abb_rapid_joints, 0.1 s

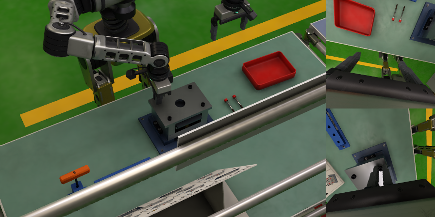R joints 116 30 -116 99 -69 76 164, 443 -118 1067, 0 0 -100, -98 21 0, 12. L joints 120 57 -104 117 -70 93 -127, 371 224 1131, 0 0 -100, -11 -99 0, 110. Torso joints 477. Base. Camera 1295 -699 2374, -49 35 -80, 56 83 2
T_ROB_R: MoveAbsJ [116.4,30.0,-115.8,99.4,-68.8,75.6,163.9], vmax, fine, tool0;
T_ROB_R: g_MoveTo 11.8;
T_ROB_L: MoveAbsJ [120.4,56.8,-103.8,117.3,-70.1,93.1,-127.0], vmax, fine, tool0;
T_ROB_L: g_MoveTo 109.8;
Set_torso [477.1];
Set_base [0.0,0.0,0.0];

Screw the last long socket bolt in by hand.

T_ROB_R: MoveAbsJ [115.5,30.3,-114.7,99.4,-69.6,76.4,154.7], vmax, fine, tool0;
T_ROB_R: g_MoveTo 26.8;
T_ROB_L: g_MoveTo 110.0;
